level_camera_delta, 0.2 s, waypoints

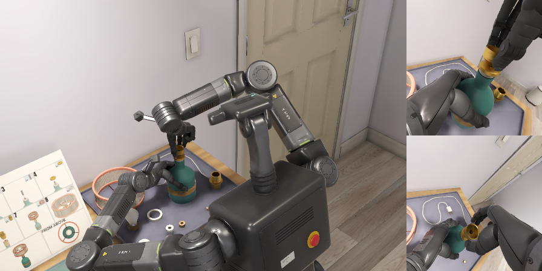R -115 946 1251, 0 100 0, 31 0 95, 46, tips 15 16 124, 24 77 125, 7 77 125, -10 41 66, -21 39 60. L -111 1073 1251, 80 58 15, 17 2 -98, 96, tips 16 12 122, 22 -104 125, 5 -97 126, -12 -97 122, -28 -97 106. Base. Camera 1910, -2 58 81, 100 3 0

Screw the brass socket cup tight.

R500499501500441501500t500500500i500500500m500500500l500500500 L498501502499500500487t497495501i498507502m499504500r500502500l500500500 B500500500
